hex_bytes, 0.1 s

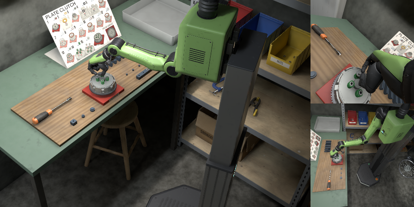R -231 1350 1613, 0 100 0, -91 0 42, 0, tips 16 37 106, 20 53 108, 7 44 73, -10 41 65. Base. Camera 2317, 3 69 73, 100 -4 0

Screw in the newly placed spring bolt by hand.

800800800800800800F848027F48007F1826800800800800800800800800800800
